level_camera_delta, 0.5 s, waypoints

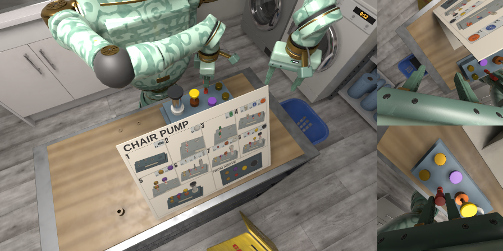R 49 600 521, 0 100 0, -10 0 -99, 24. L 259 486 409, 0 100 0, -93 0 36, 65. Base. Camera 729, -3 87 49, 100 3 0

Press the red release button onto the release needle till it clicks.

R499509503500500500490 L500500500 B500500500
